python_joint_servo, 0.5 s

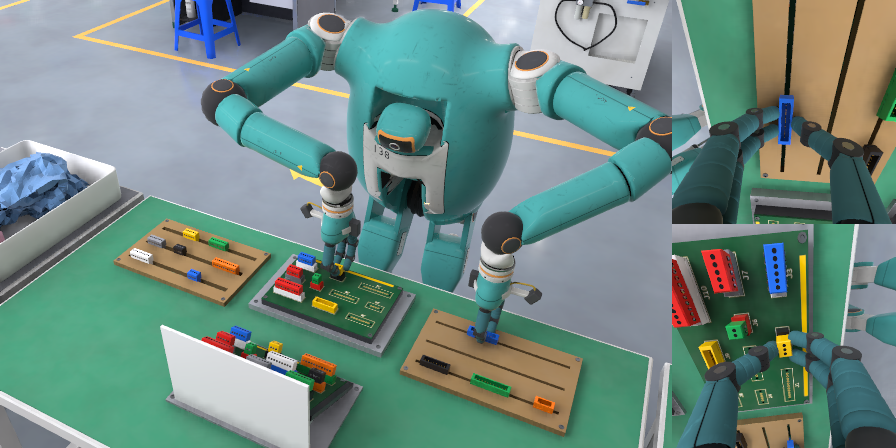R joints 89 36 -78 100 85 -83 -95, 408 -24 61, -6 0 -100, -100 5 6, 8, tips 0 -13 144, 12 13 146, -12 13 146. L joints 85 75 -91 110 -92 67 53, 417 287 32, -4 0 -100, 100 0 -4, 12, tips 0 16 146, 12 -13 148, -12 -12 148. Torso joints 468. Base. Camera 1302 400 880, -73 -35 -58, -44 90 2
right.servo_j([1.555, 0.633, -1.365, 1.746, 1.484, -1.454, -1.663])
right.gripper.move(0.008)
right.move_thumb(0.000, -0.013, 0.144)
right.move_index(0.012, 0.013, 0.146)
right.move_middle(-0.012, 0.013, 0.146)
left.servo_j([1.479, 1.304, -1.586, 1.916, -1.600, 1.164, 0.924])
left.gripper.move(0.012)
left.move_thumb(0.000, 0.016, 0.146)
left.move_index(0.012, -0.013, 0.148)
left.move_middle(-0.012, -0.012, 0.148)
torso.move(0.468)
base.move(0.000, 0.000, 0.000)

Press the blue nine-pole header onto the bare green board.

right.servo_j([1.547, 0.628, -1.374, 1.742, 1.474, -1.446, -1.664])
right.gripper.move(0.000)
right.move_thumb(0.000, 0.001, 0.138)
right.move_index(0.012, -0.001, 0.141)
right.move_middle(-0.012, 0.002, 0.142)
left.servo_j([1.484, 1.307, -1.584, 1.917, -1.599, 1.166, 0.924])
left.gripper.move(0.000)
left.move_thumb(0.000, -0.001, 0.138)
left.move_index(0.012, 0.000, 0.141)
left.move_middle(-0.012, 0.001, 0.141)
torso.move(0.467)
